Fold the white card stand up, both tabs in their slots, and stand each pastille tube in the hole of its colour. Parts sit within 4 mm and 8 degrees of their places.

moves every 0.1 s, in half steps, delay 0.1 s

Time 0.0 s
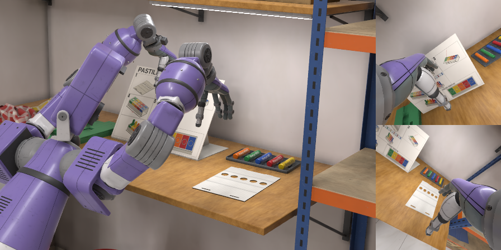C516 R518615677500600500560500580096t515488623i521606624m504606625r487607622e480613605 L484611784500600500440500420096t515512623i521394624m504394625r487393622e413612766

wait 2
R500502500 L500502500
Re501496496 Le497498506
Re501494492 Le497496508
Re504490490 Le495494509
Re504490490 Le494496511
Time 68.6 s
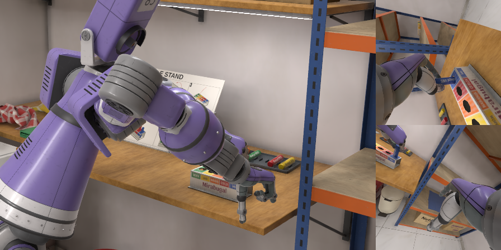C516 R544647594519597516575475562061t515495625i515598625m506544574r490540566e474562530 L542653686543570556420502559006t516468624i516438625m507456563r490457556e476611744

L500522500
L500508500
hold
hold
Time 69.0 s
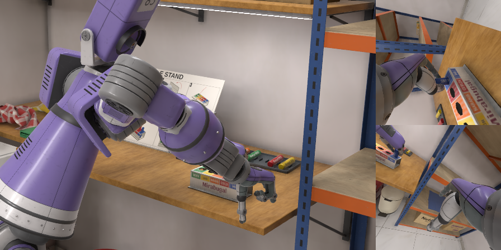C516 R544647594519597515575475562061t515495625i515598625m506544574r490540566e474562530 L542657686543570556420502560006t516468624i516438625m507456563r490457556e475613743

Lt501492498i501509498
L500502500t501500500i500501500
Lt500501500i500499500
Lt500501500i500499500
Lt500502500i500498500
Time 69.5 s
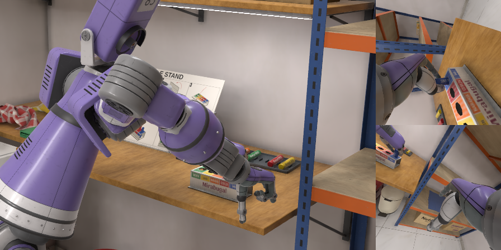C516 R544647594519597515575475562061t515495625i515598625m506544574r490540566e474562530 L542657686544570556420502560009t516470624i516436626m507456563r490457556e475614743

Lt500503500i500498500
Li500497500
Lt500503500i500498500m500501504r500501503
Lt499502500m500500506r500502506
Li499500500m499500506r500503507
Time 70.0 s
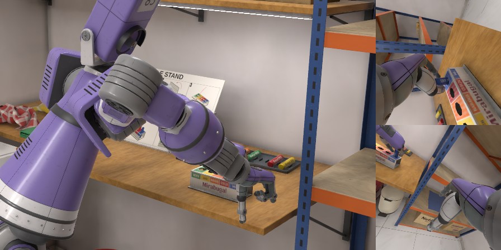C516 R544647594519597516575475562061t515495625i515598625m506544574r490540566e474562530 L542657686543570556420502560014t516473624i516433626m507456564r490457556e475614743

Lm499500506r500501506
L500498500m500500502r500500504
L500494500m500500502r500500503
L500484500m500500502
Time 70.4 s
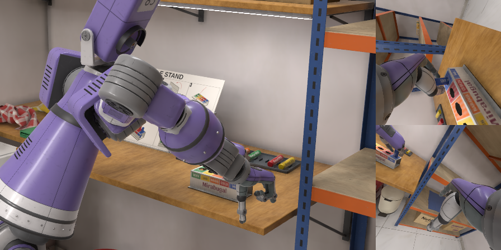C516 R544647594519597516575475562061t515495625i515598625m506544574r490540566e474562530 L542657686543570556420502560015t515474624i515432626m506456571r490460564e475614743

L501470504
L505456509m500500502
L512450526
L523452548500498500500e479460529
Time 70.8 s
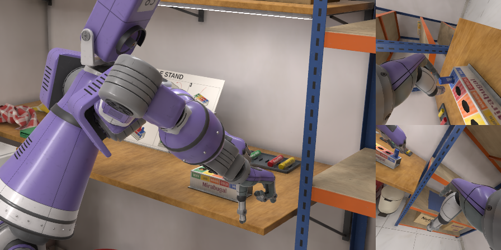C516 R544647594519597516575475562061t515495625i515598625m506544574r490540566e474562530 L542652687544570556420502560015t515474624i515432626m506457573r490460566e475611744

L537462577e466460537
L549476601500498502500e455468540
L555488616500496502500e451480539
L558494624e457484532
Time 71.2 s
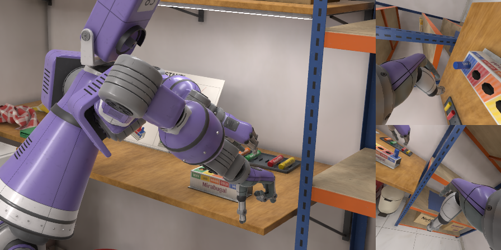C516 R544647594519597516575475562061t515495625i515598625m506544574r490540566e474562530 L549644701542570557419501559015t515474624i515432626m506457574r490460566e469603751

L558508622500498500500e466492523
L553524613500498500500e478502513
L552546607e489514504
L551568605502498500500e498524498
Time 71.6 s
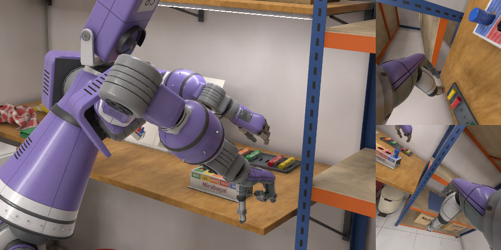C516 R544647594519597516575475562061t515495625i515598625m506544574r490540566e474562530 L561645726541571558418501557015t515474624i515432626m506457574r490460566e462601756

L544576596e509528491
L539574585
L532560566
L522542542500500500500
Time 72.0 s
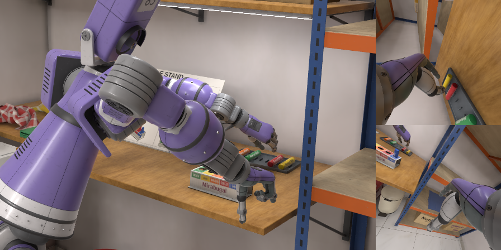C516 R544647594519597515575475562061t515495625i515598625m506544574r490540566e474562530 L570659746540571559417500556015t515474624i515432626m506457574r490460566e463606754

L511524522
hold
hold
hold
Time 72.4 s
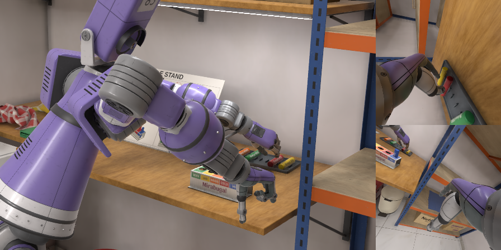C516 R544647594519597515575475562061t515495625i515598625m506544574r490540566e474562530 L573665752539571559417500556015t515474624i515432626m506457574r490460566e465608753

hold
hold
L502508500500496500500
L506518503500494500500
L508528503
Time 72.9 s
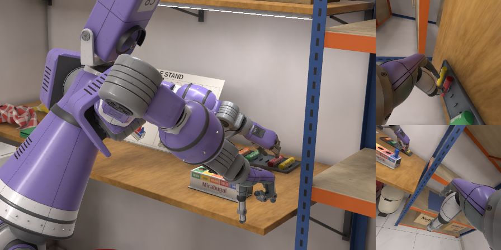C516 R544647594519597515575475562061t515495625i515598625m506544574r490540566e474562530 L573666752539571559416500555015t515474624i515432626m506457574r490460566e465609753

L507530505500496500500
L504530503
L503524505
L502514502
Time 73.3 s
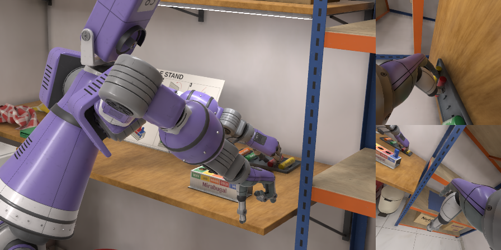C516 R544647594519597515575475562061t515495625i515598625m506544574r490540566e474562530 L575672753537571560415500553015t515474624i515432626m506457574r490460566e467613750

hold
hold
hold
Lt500495500i501507500
hold
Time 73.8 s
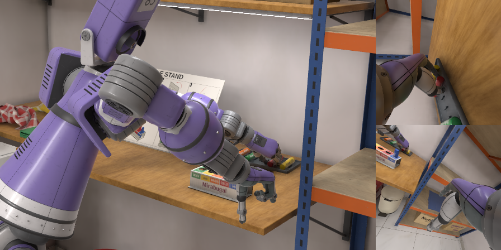C516 R544647594519597515575475562061t515495625i515598625m506544574r490540566e474562530 L575673753537571560415500553015t515474624i515432626m506457574r490460566e468614750

Lt500495500
Lt500499500i500503499
Lt501493498i501509497m500500499r500500499
Lt501487496i502514495m500500497r500500497
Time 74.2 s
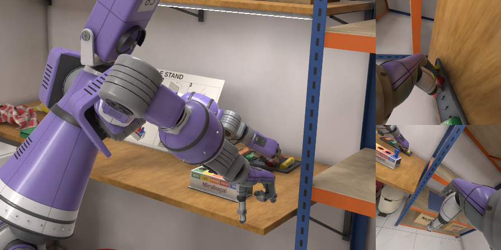C516 R544647594519597515575475562061t515495625i515598625m506544574r490540566e474562530 L575673753537571560415500553009t515471625i516437626m506457574r490460566e468614750

Lt501485495i502514495
Lt501484495i502515495m500500497r500500497
L500496498t501484495i502516495m500500497r500500497
L499490496t501487496i502514495m500500497
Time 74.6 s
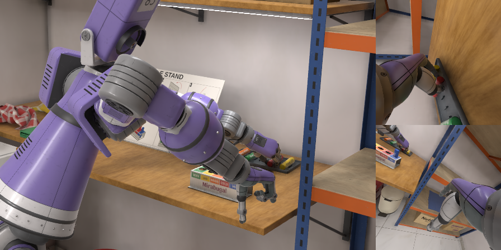C516 R544647594519597516575475562061t515495625i515598625m506544574r490540566e474562530 L575673753537571560415500553007t515469624i516439625m506456571r490460563e468614750

L493476491498500500500t500492498i501509498m500500497r500500497
L488462484496498501500t500494498i501507498m500500497
L482446475488496502500i501506498m500500497r500499497
L475432464475492506500m500500497e482454522
